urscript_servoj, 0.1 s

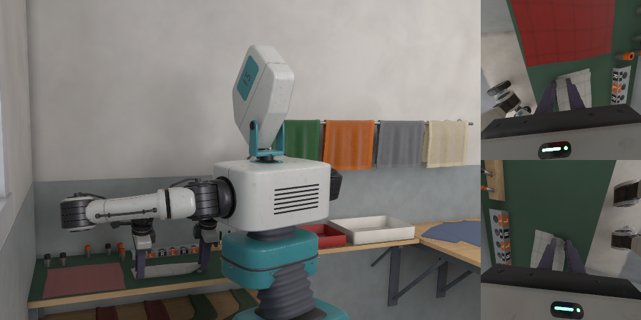R joints 102 -1 -114 108 -102 73 37, 381 26 30, 31 -8 -95, -92 25 -32, 26. L joints 78 65 -92 124 -115 69 -42, 441 243 30, 30 -9 -95, 91 -26 31, 27. Torso joints 328. Base. Camera -940 840 609, 80 -59 -13, -59 -81 2
servoj([1.7846, -0.0216, -1.9954, 1.8833, -1.7728, 1.2818, 0.6405]) # right
rq_move(204) # right
servoj([1.3648, 1.1269, -1.6124, 2.1600, -2.0081, 1.2071, -0.7360]) # left
rq_move(200) # left
set_torso([0.328])
set_base([0.000, 0.000, 0.0000])

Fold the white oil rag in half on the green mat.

servoj([1.7837, 0.0088, -1.9604, 1.8754, -1.7095, 1.2775, 0.5822]) # right
rq_move(192) # right
servoj([1.3915, 1.1141, -1.5999, 2.1457, -1.9329, 1.2636, -0.7610]) # left
rq_move(193) # left
set_base([0.000, 0.000, 0.0002])
